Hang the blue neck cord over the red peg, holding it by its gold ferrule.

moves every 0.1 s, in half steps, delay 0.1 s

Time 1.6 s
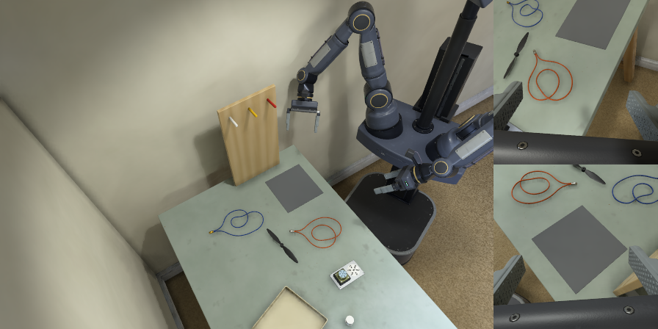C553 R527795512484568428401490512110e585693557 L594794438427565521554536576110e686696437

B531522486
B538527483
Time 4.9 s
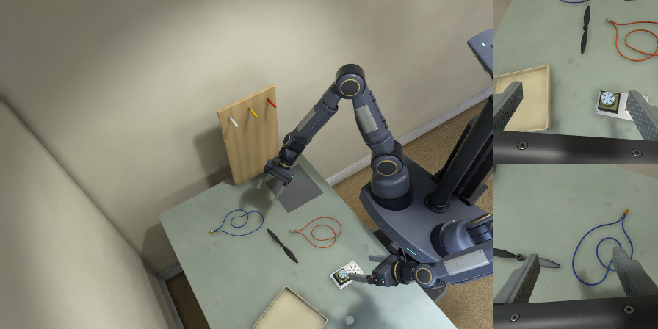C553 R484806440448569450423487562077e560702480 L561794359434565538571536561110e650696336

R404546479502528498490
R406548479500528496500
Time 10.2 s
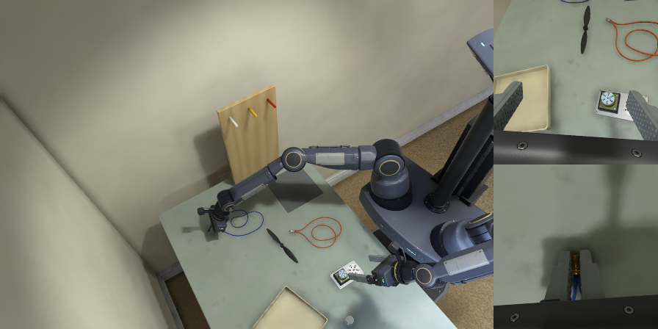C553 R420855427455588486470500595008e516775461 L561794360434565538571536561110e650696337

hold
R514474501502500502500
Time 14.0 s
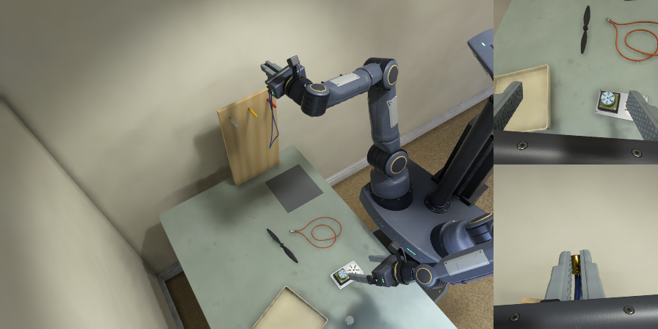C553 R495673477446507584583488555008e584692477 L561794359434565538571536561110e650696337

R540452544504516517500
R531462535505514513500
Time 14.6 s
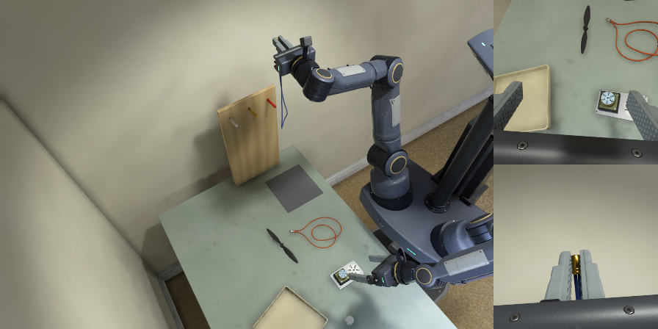C553 R505661489458496591591498542008e588692478 L561794359434565538571536561110e650696336

hold
hold
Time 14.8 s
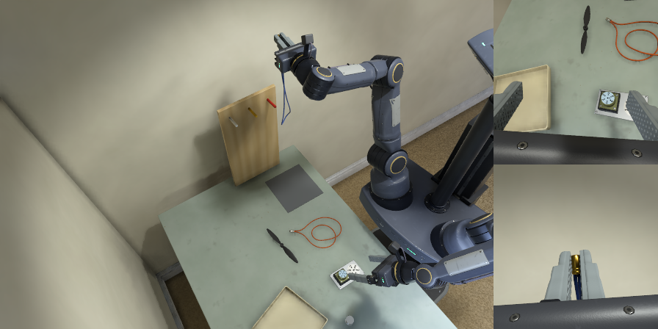C553 R506660490460495591592500540008e588692478 L561794359434565538571536561110e650696337

hold
hold
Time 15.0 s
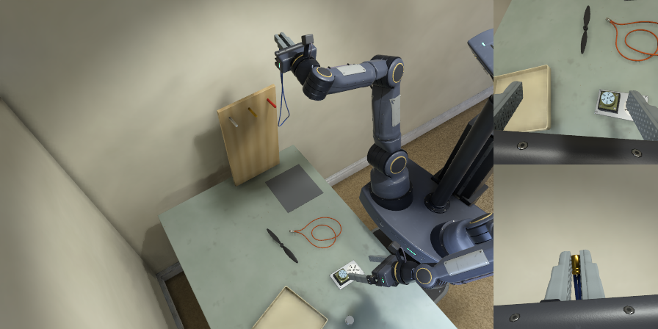C553 R506660490460495591592499540008e588692478 L561794359434565538571536561110e650696337

hold
R504500502
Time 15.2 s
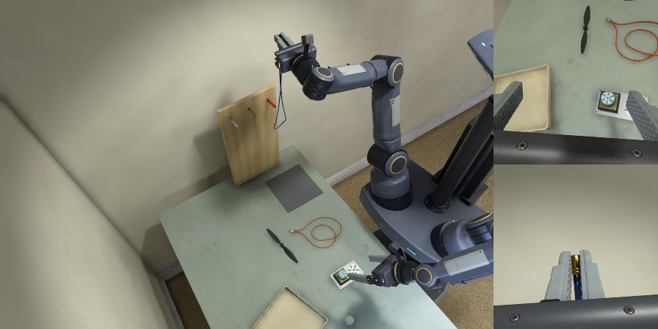C553 R506660490460495591592499540008e588692478 L561794359434565538571536561110e650696337

hold
hold
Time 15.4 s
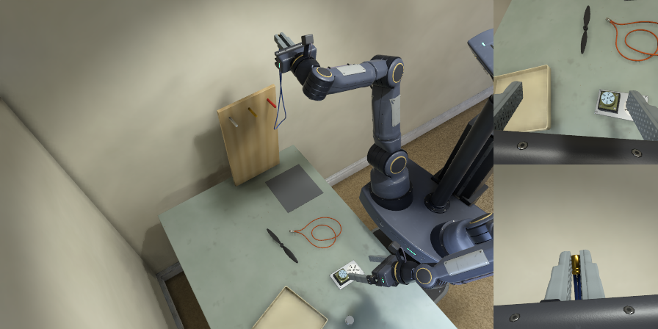C553 R505660490460495591592499540008e588692479 L561794359434565538571536561110e650696337

hold
hold
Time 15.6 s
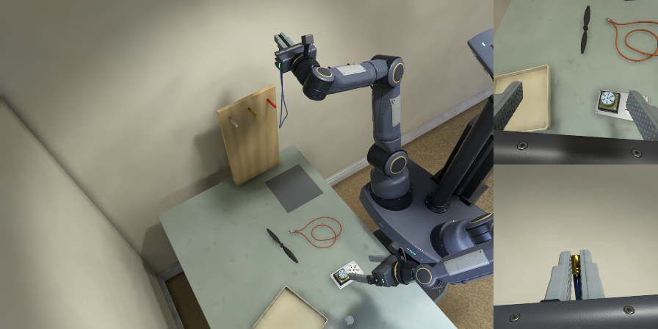C553 R506660490460495591592499540008e588692479 L561794359434565538571536561110e650696337

hold
hold
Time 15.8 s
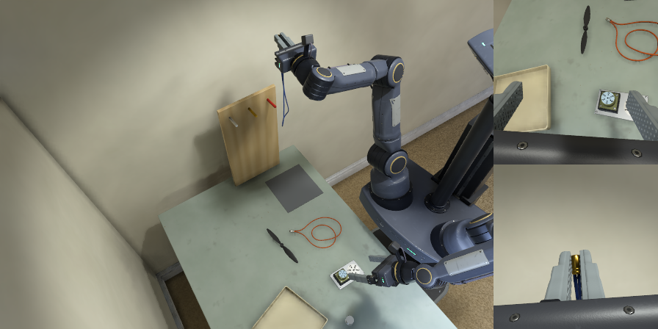C553 R506660490460495591592499540008e588692479 L561794359434565538571536561110e650696337

hold
hold
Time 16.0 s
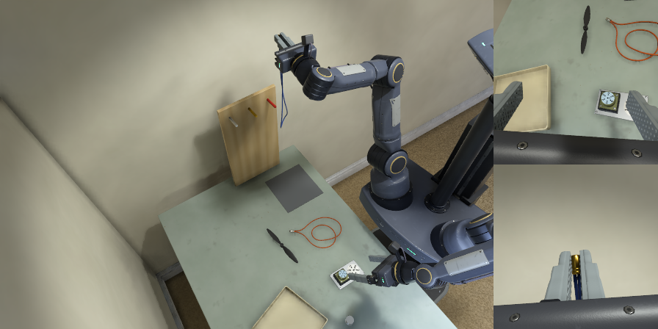C553 R506660490460495591592499540008e588692479 L561794359434565538571536561110e650696337

hold
hold
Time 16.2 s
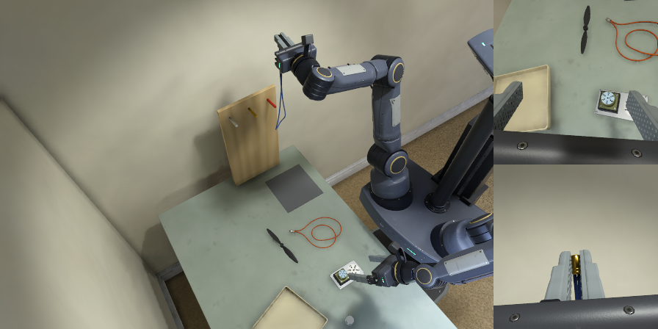C553 R506660490460495591592499540008e588692479 L561794359434565538571536561110e650696337

hold
hold
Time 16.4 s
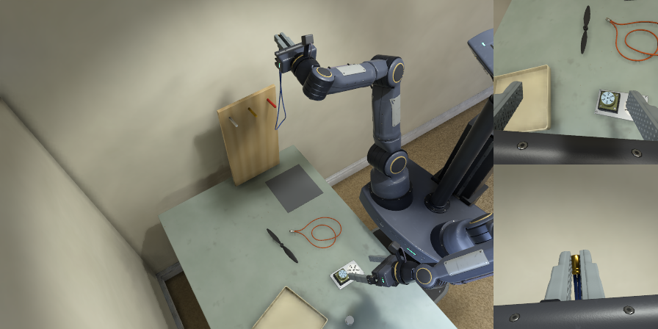C553 R506660490460495591592499540008e588692479 L561794359434565538571536561110e650696337

hold
hold
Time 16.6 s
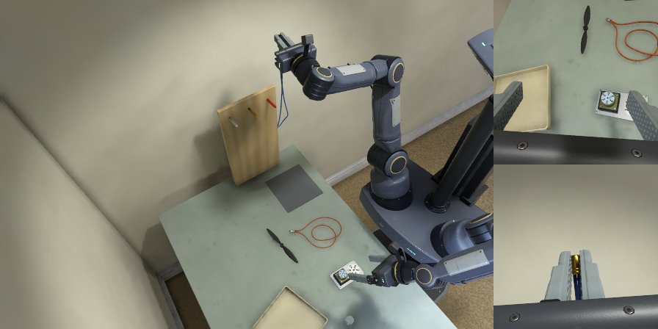C553 R506660490460495591592499540008e588692479 L561794359434565538571536561110e650696337

hold
hold
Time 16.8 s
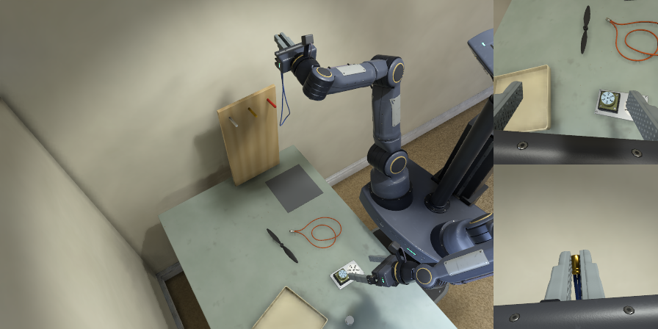C553 R506660490460495591592499540008e588692479 L561794359434565538571536561110e650696337

hold
hold
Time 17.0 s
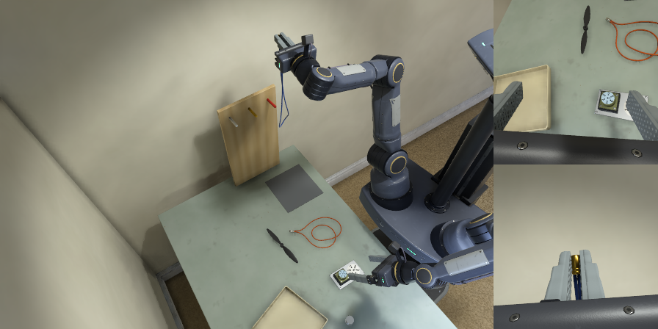C553 R506660490460495591592499540008e588692479 L561794359434565538571536561110e650696337

hold
hold
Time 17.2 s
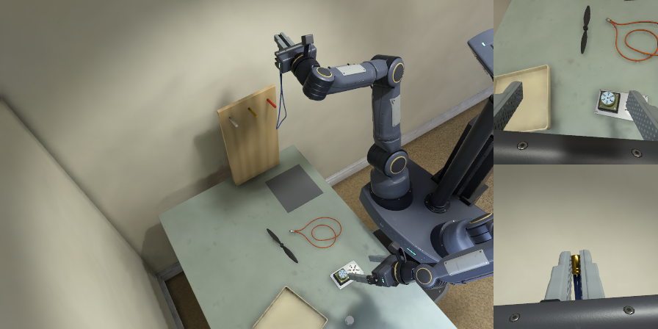C553 R506660490460495591592499540008e588692479 L561794359434565538571536561110e650696337

hold
hold
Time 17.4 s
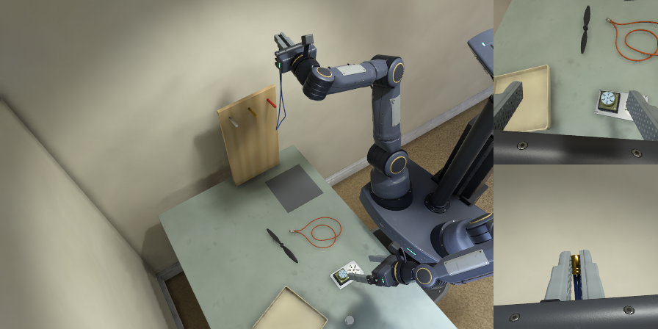C553 R506660490460495591592499540008e588692479 L561794359434565538571536561110e650696337

hold
hold
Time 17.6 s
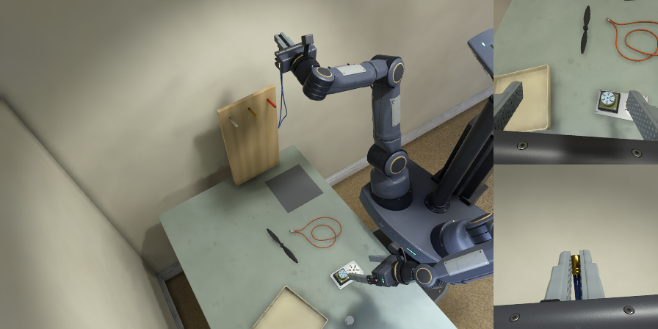C553 R506660490460495591592499540008e588692479 L561794359434565538571536561110e650696337

hold
R495490514
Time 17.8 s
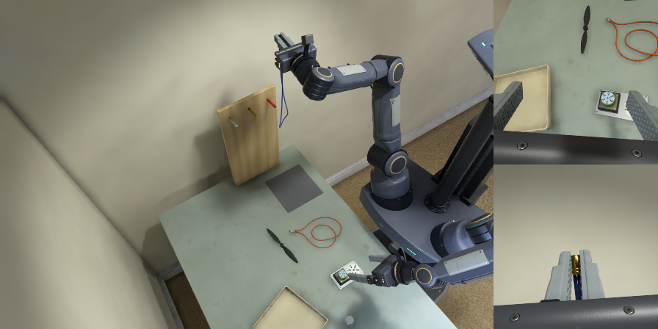C553 R506660490460495591592499540008e588692479 L561794359434565538571536561110e650696337

R487484529
R480484538
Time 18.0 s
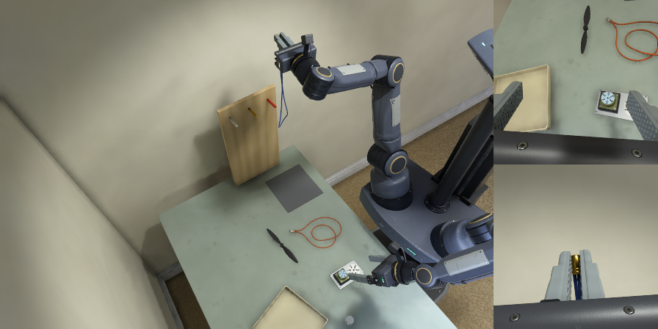C553 R505659491460495591592499540008e588692478 L561794359434565538571536561110e650696337

R480486538
R480490540
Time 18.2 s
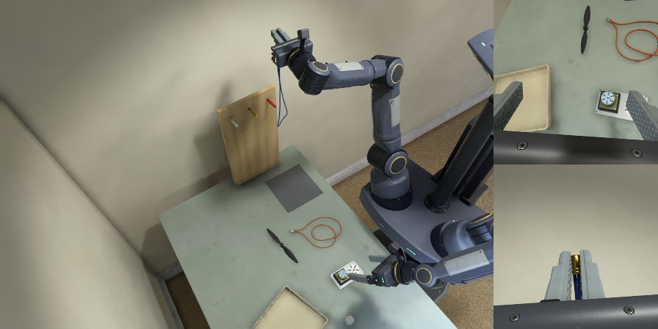C553 R503658494460495592592499540008e588692478 L561794359434565538571536561110e650696337

R482494540
R482498540
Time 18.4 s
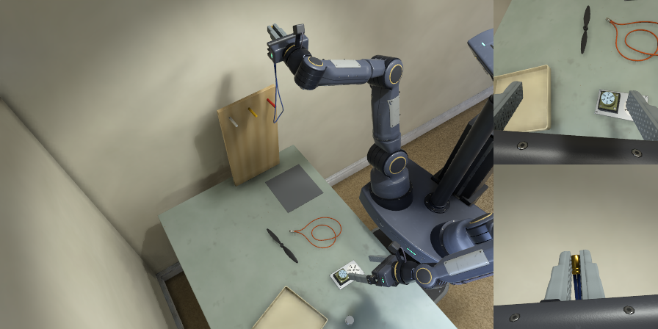C553 R499657500460495592592499540008e587692478 L561794359434565538571536561110e650696337

R482502538
R484514537498500500500
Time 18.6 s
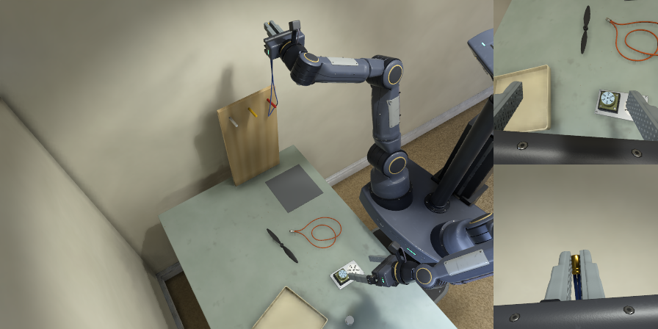C553 R498657503460495592592499540008e587692478 L561794359434565538571536561110e650696337

R487532531496500500500
R494560518492500497500
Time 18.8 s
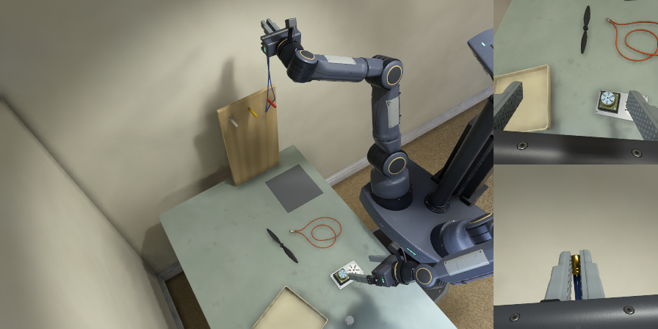C553 R496658507460495592592499540008e587692477 L561794359434565538571536561110e650696337

R501584506488502495500
R506598501486502495500
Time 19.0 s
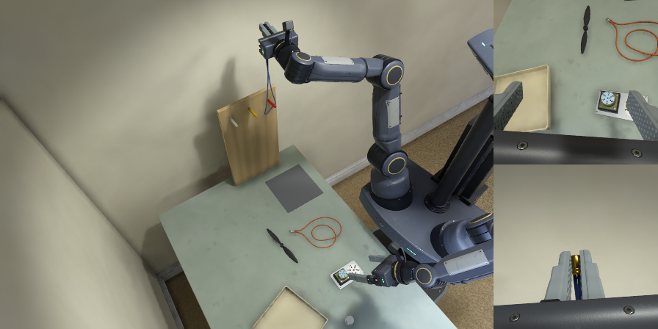C553 R494664509460497592592500540008e588692478 L561794360434565538571536561110e650696337

R504602498486502495500
R504606498484502494500
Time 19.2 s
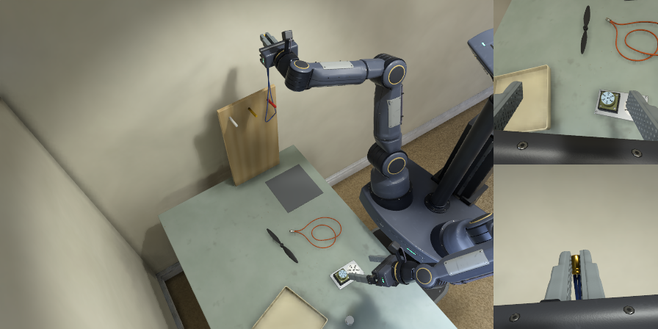C553 R494674509461502592592500539008e590692478 L561794359434565538571536561110e650696337

R506604501484502494500
R506604501486502495500
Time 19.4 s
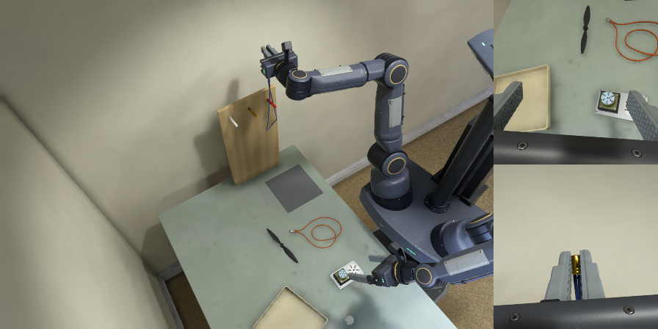C553 R494685509461507592592500539008e591692479 L561794359434565538571536561110e650696337

R506604501486502495500
R506604501486502495500
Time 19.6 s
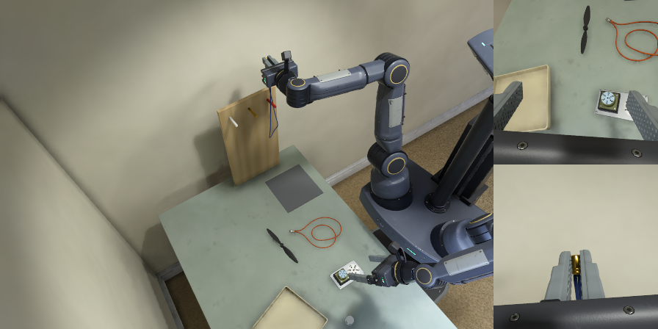C553 R495696509462512592592500538008e592692479 L561794359434565538571536561110e650696337

R508604503485502492500
R508602503486500495500
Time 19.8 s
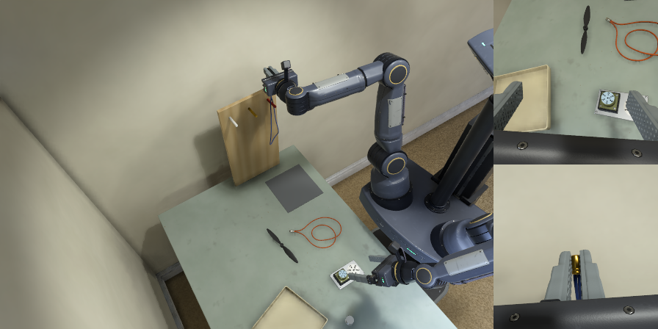C553 R495707509463517591593500537008e592692478 L561794359434565538571536561110e650696337

R510596503488500495500
R510582503488502495500
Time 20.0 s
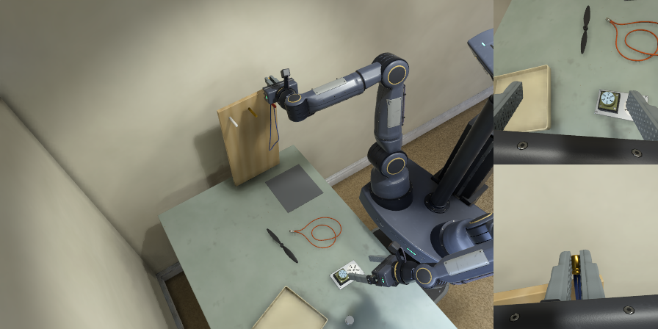C553 R496718509464523590593500537008e591692478 L561794359434565538571536561110e650696337

R510566503490502495500
R508552503492500497500
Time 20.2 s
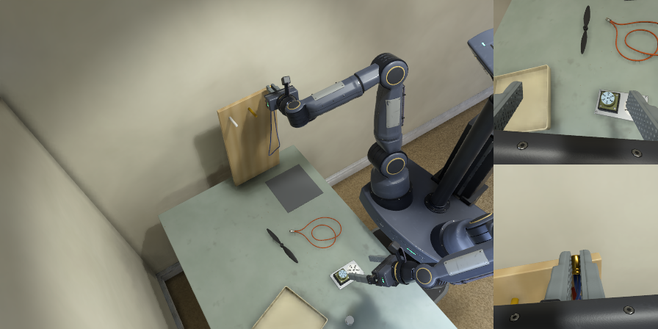C553 R497729509465528590593500536008e590692478 L561794360434565538571536561110e650696337

R508540503494500497500
R506524501
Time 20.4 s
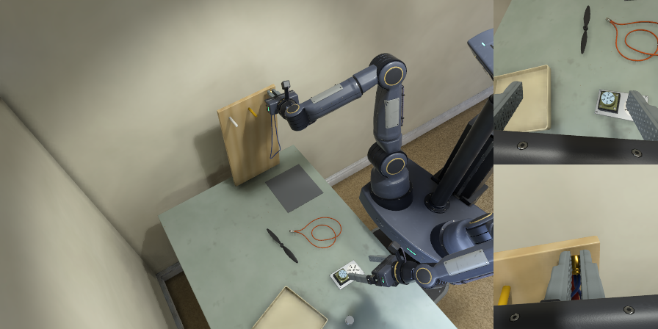C553 R497733510465529589593500537008e589692478 L561794359434565538571536561110e650696337

R504508500498500500500
hold
